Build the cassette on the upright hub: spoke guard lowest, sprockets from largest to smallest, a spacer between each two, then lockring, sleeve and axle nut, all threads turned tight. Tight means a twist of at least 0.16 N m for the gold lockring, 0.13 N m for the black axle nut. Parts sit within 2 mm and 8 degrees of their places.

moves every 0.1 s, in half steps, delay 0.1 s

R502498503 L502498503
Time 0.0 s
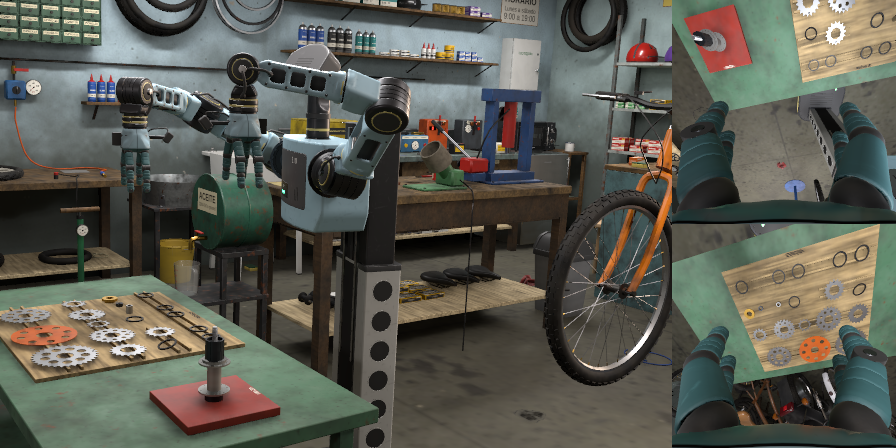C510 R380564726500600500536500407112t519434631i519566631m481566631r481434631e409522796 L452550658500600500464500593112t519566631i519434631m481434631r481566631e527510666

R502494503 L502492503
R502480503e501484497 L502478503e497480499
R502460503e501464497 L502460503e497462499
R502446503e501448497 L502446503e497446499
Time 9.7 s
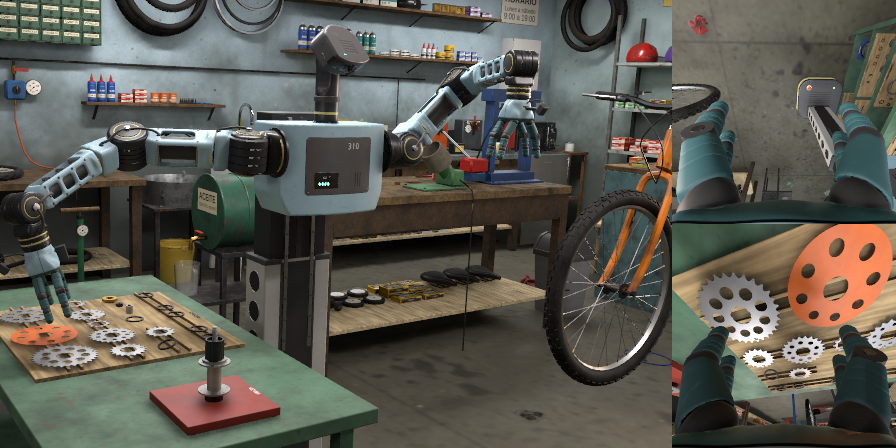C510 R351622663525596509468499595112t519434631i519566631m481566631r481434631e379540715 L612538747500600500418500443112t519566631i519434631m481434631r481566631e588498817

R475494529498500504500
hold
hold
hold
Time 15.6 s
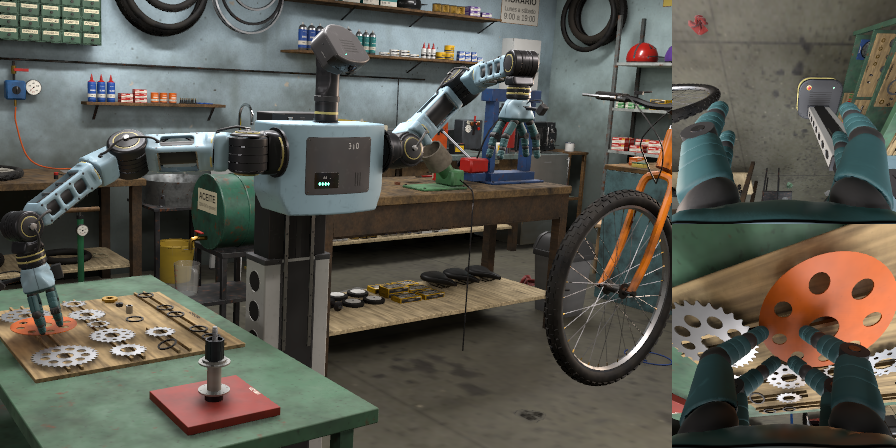C510 R348634666522597508466500594030t519477631i519523631m481512628r481488628e380545713 L612538747500600500418500443112t519566631i519434631m481434631r481566631e588498817

R516492493501500497500
R535486484
R552480474501502497500
R559476470501502497500
R564474467502504496500
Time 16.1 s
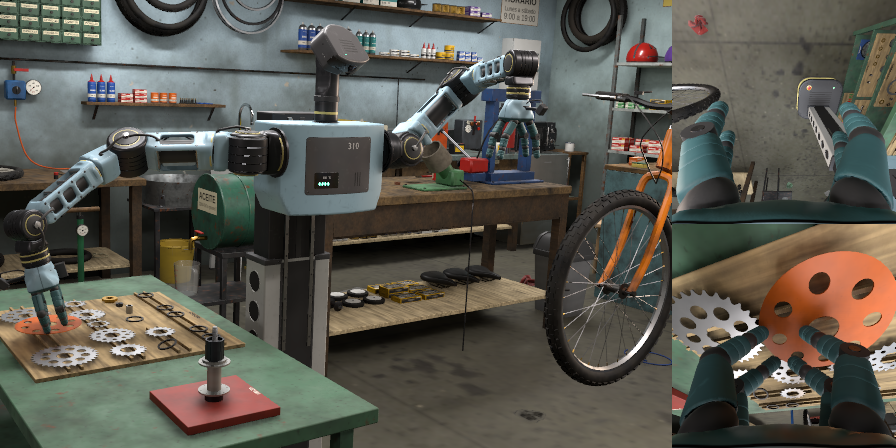C510 R355631662523597508467500594030t519477631i519523631m481512628r481488628e379543714 L612538747500600500418500443112t519566631i519434631m481434631r481566631e588498817

R564474467i500488497
R566474466502504496500t500509498i500486496m500498499r500502499e500490496
R564474467501502495500t500508498i500487496m500499500r500501500
R564472467501504495500t500507498i500488497m500500501r500499500
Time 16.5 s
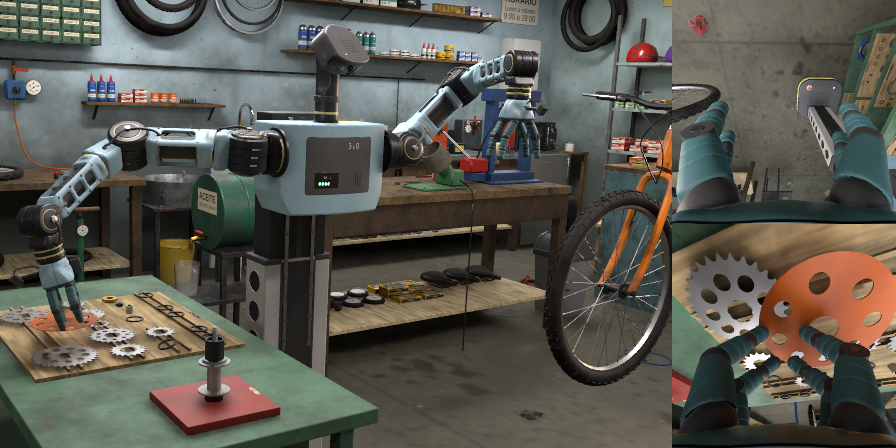C510 R365628657525596509469499595030t519477631i519523631m481511628r481489628e380540713 L612538747500600500418500443112t519566631i519434631m481434631r481566631e588498817

R564472467t500508498i500487496m500499500r500501500
R564472467502504496500t500507498i500488497m500501500r500499500
R566474466
R565474464501504495500
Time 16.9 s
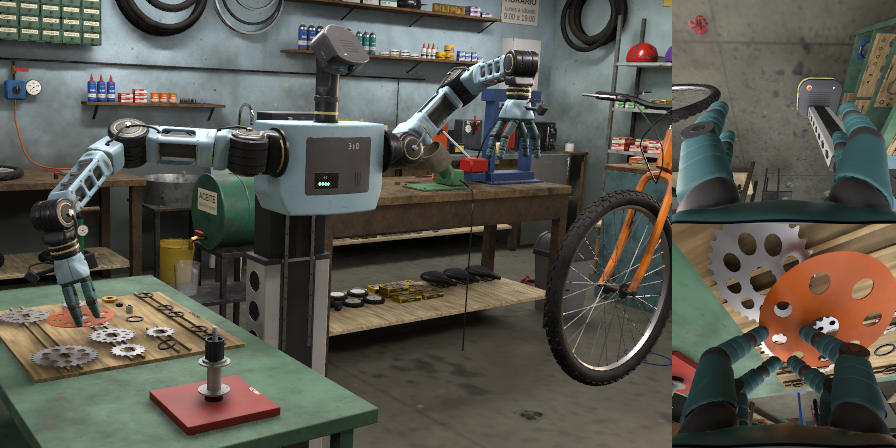C510 R375623651527596509470499596030t519477631i519523631m481511628r481489628e380538712 L612538747500600500418500443112t519566631i519434631m481434631r481566631e588498817

R564474467501502495500e501502483
R564474467501502495500e502502485
R564472467502502496500e502504485
R564474467502504496500
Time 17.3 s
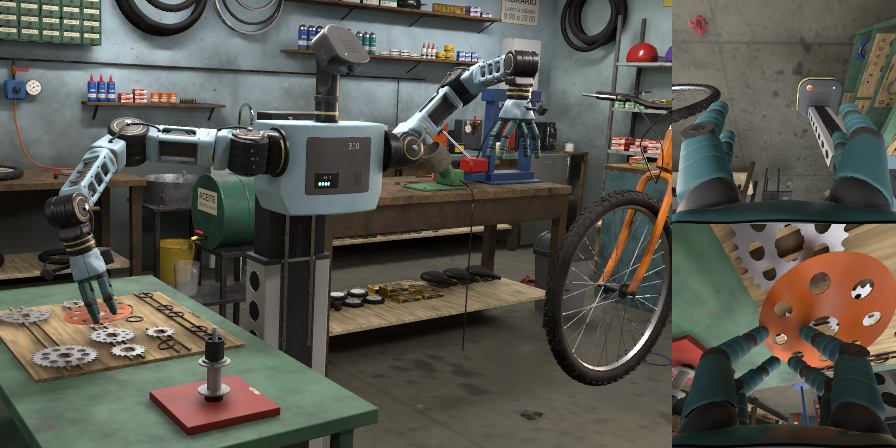C510 R386619645529595510472499596030t519477631i519524632m481512628r481488628e380538709 L612538747500600500418500443112t519566631i519434631m481434631r481566631e588498817

R565472464501504495500
R564474467
R564474467501502495500
R564474467502504496500
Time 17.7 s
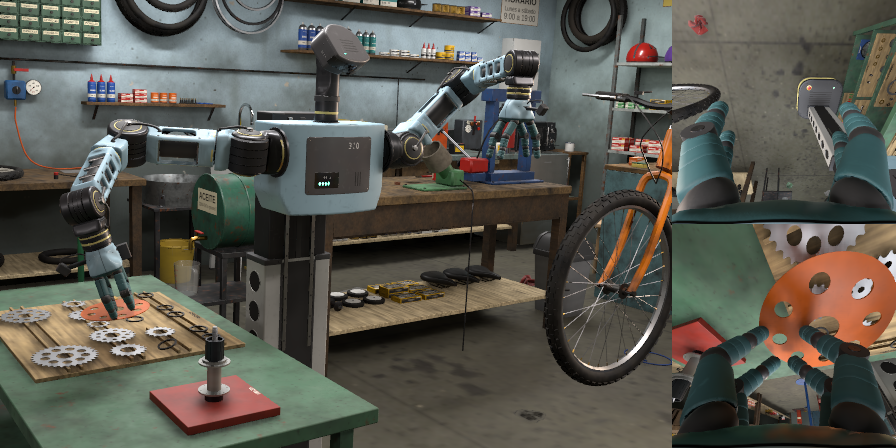C510 R397615639532594511474498596030t519477631i519524632m481512628r481488628e381538705 L612538747500600500418500443112t519566631i519434631m481434631r481566631e588498817

R564474467502504496500
R564474467501504497500
R564474467500504496500
R564472467
